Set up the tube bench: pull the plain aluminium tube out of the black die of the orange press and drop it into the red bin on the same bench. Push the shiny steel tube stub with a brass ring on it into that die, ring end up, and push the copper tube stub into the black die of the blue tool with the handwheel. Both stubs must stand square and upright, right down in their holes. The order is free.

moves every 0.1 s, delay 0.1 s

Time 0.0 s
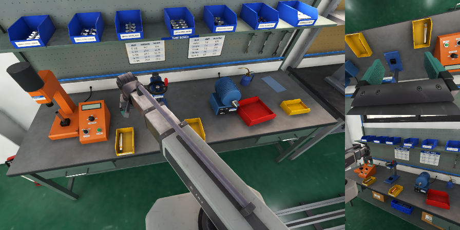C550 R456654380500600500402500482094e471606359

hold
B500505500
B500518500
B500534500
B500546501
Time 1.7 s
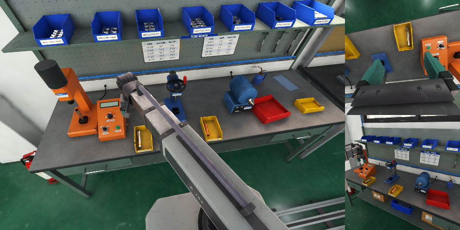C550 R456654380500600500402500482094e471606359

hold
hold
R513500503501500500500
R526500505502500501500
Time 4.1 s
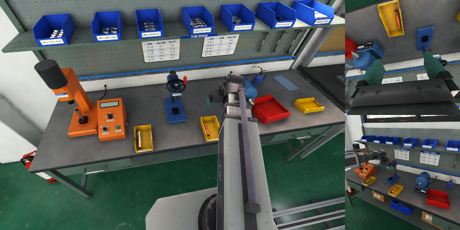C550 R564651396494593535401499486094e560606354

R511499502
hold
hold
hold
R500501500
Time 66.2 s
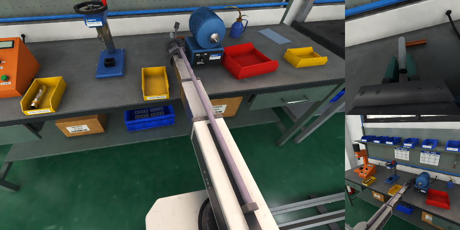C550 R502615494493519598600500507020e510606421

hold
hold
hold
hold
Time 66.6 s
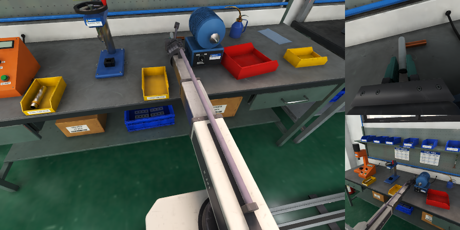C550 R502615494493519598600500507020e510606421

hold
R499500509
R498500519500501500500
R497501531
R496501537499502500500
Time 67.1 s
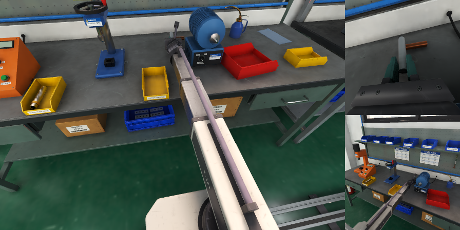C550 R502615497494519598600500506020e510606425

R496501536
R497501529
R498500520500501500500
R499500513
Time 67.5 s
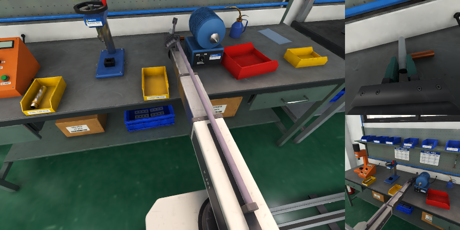C550 R500616512496520598600500504020e507606441

R499501506499500500500
R500503502498500500500
R500504500497500500500
R500503499
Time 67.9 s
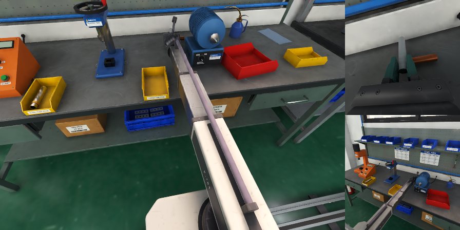C550 R500616515496521598600500504020e507606443

R501502494
R501501487499500500500
R502502479499499500500
R503501474
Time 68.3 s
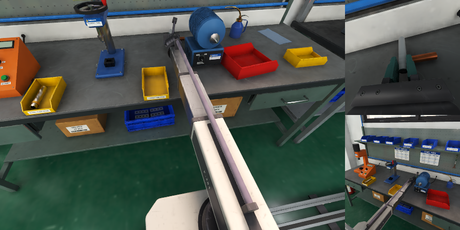C550 R500617511496523597600500504020e507606438

R504501469499499500500
R504501466
R504500464499499500500
R504500464500498500500
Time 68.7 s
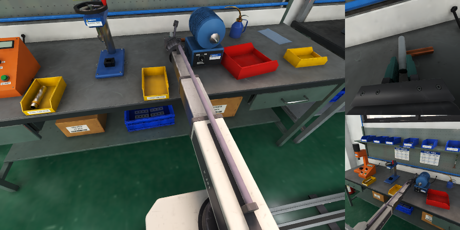C550 R502617500495523597600500506020e509606428

R504500464500498500500
R504500465
R503500466500499500500
R504499466500498500500
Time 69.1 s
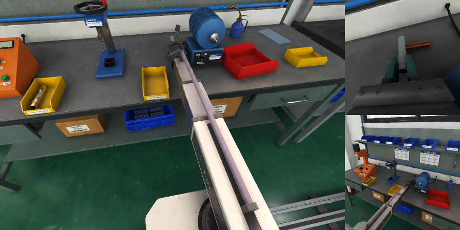C550 R504617483492524597600500508020e512606410

R503497473501498500500
R502495481503499500500
R501495488
R501496493502500500500
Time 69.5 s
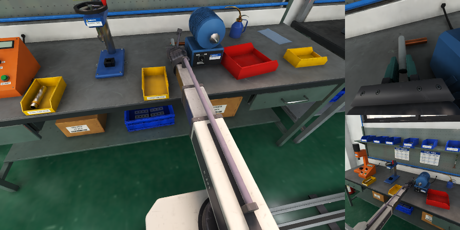C550 R505616474490522597600500510020e514606402

R501498497
hold
hold
hold
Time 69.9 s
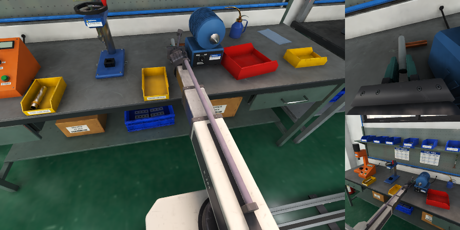C550 R505616472490520597600500510020e514606400

hold
hold
hold
hold
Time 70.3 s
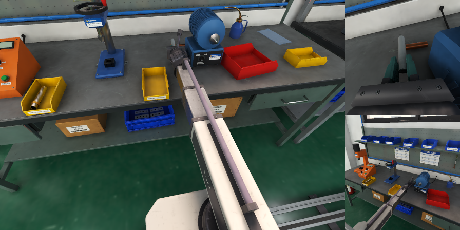C550 R505616472490520597600500510020e514606400

hold
hold
R499501508
R498501516500501500500
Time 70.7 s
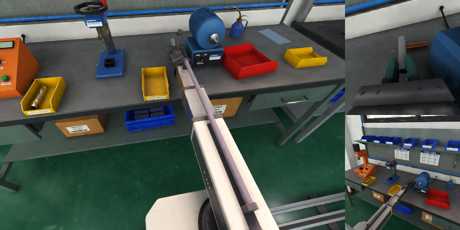C550 R505616472490520597600500510020e514606400

R498502521
R498501521499501500500
R499501516499501500500
R499501511
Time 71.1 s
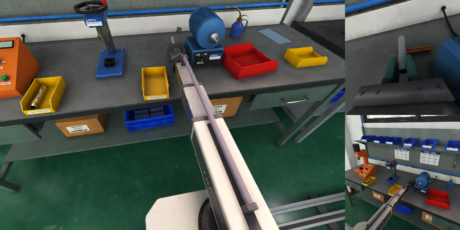C550 R504616479492521597600500509020e513606407

R500501505499500500500
R500503502498500500500
R500503500498500500500
R500503499498500500500
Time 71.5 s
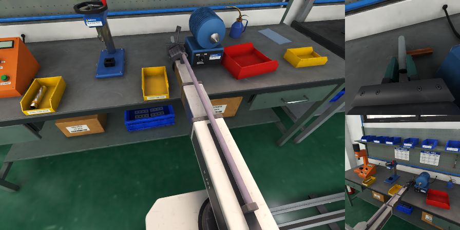C550 R504617482492523597600500508020e513606410

R500501494
R501501488
R502501481
R503501476499499500500
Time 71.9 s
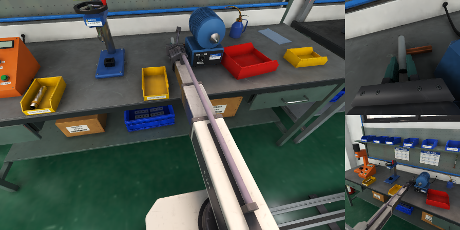C550 R504617480492524597600500508020e513606408

R503501474
R503501475499499500500
R503501475499499500500
R503500475
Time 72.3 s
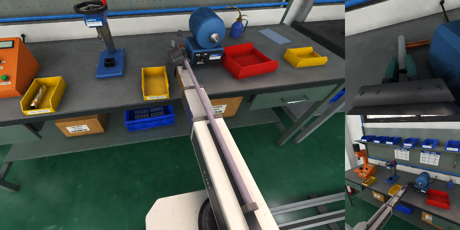C550 R505617470491524597600500509020e515606398

R503500475500499500500
R502500475
R502498480501499500500
R501495486502499500500
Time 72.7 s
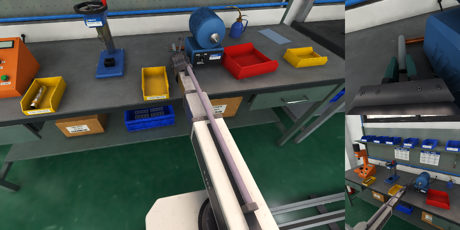C550 R507618459490524596599500511020e516606388

R501495492503499500500
R501496495
hold
hold
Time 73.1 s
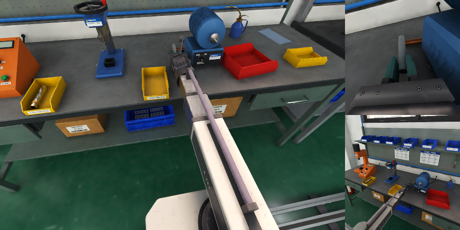C550 R507616455488521597599500512020e517606383

hold
hold
hold
hold
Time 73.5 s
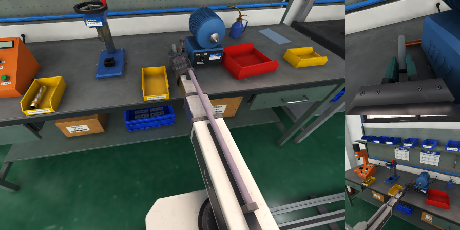C550 R507616455488521597599500512020e517606383

hold
hold
R500497500e500497500
R500492500e500492500
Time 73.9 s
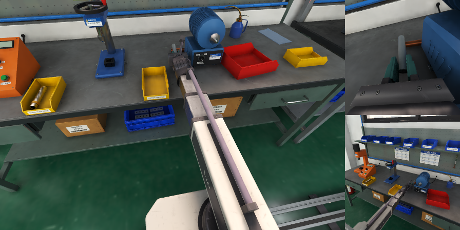C550 R507616455488521597599500512020e517606383

R500486499e500487500
R500481499e500482499
R500477500e500478500
R500473500e500477500
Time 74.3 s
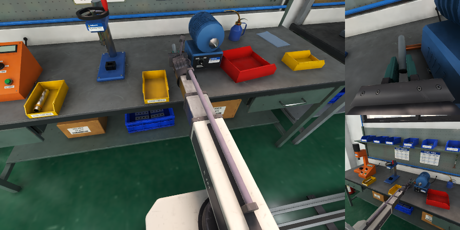C550 R507616454488521597599500512020e517607383

R500469500e500477499
R500471500500500500500e500477499
R500472500e500477500
R500474500e500477500
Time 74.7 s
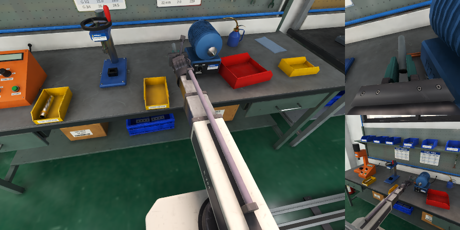C550 R507615455488520597599500512020e517607383

R500473500e500477500
R500473500e500477500
R500474500e500477500
R500474500e500477500
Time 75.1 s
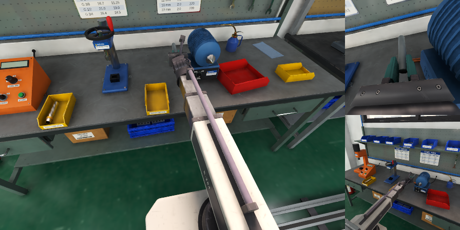C550 R507615455488519597599500512020e517606382

R500475500e500477500
R500473500e500477500
R500473500e500477500
R500473500e500477500
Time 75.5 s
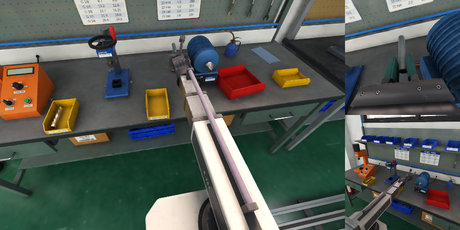C550 R507615455488519597599500512020e517607383

R500474500e500477500
R500474500e500477500
R500474500e500477500
R500475500e500477500
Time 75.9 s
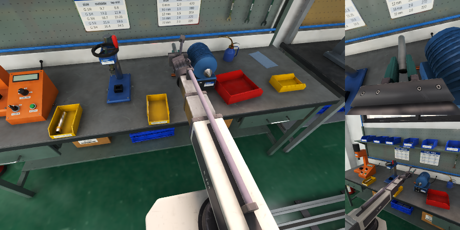C550 R507615455488519597599500512020e517607383

R501479500e500477501
R501484500e500482501
R500491500e500490500
hold
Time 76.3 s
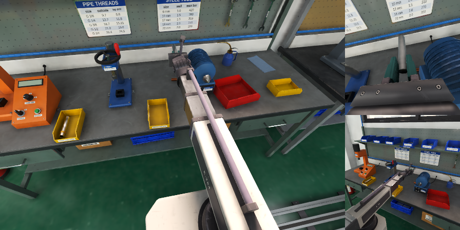C550 R507616455488521597599500512020e517606383

hold
hold
hold
R499499491500500498500
R497499480501499496500
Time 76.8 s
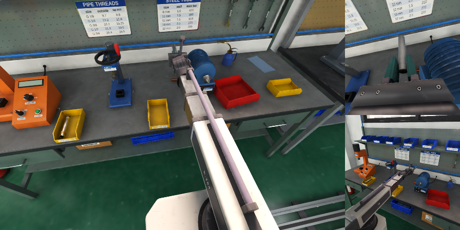C550 R507616454488521597599500512020e517606383

R497499467501499493500
R499499457502499491500
R505498447503499488500
R514496441504500487500
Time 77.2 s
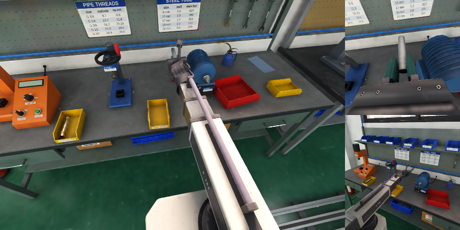C550 R506616439489521597598488513020e517606370

R529494445505502487500
R543492454506505487500
R557492470506508490500
R565493486505510494500
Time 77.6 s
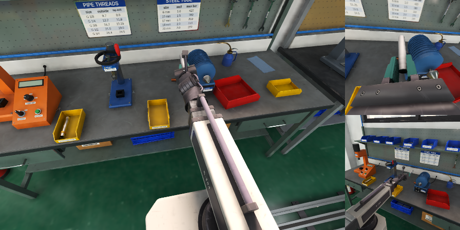C550 R520613418497515599595470508020e524606347

R569496501503512497500
R570497510502513500500
R571499515501514502500
R570501517500514504500
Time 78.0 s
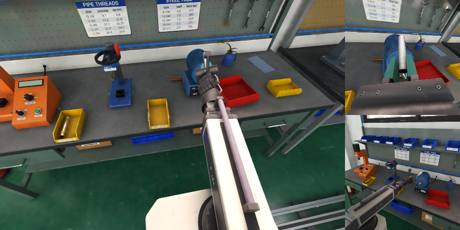C550 R547611419513511599594467491020e539606345

R570503518499514506500
R569504518499515507500
R570506518498515508500
R569509518497516509500
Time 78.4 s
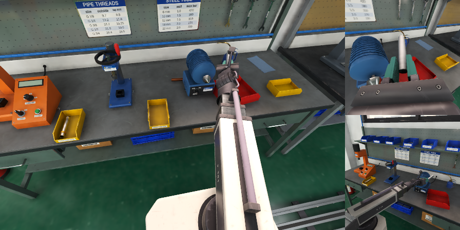C550 R575613426531514594593474473020e554606354

R568513518496516511500
R566516517495517513500
R564524518492519516500
R556531518489520520500
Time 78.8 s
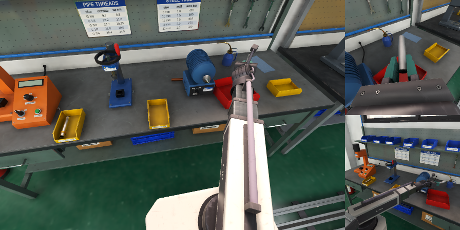C550 R605620433550529582587489451020e574606370

R537539518485519523500
R516542516482517524500
R492540512481512522500
R476535508482508519500
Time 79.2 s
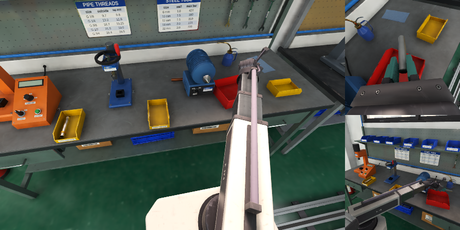C550 R615634439554558561575500434020e581606383

R470527504484504515500
R471520502487502512500
R478513501491501508500
R485508500494500505500
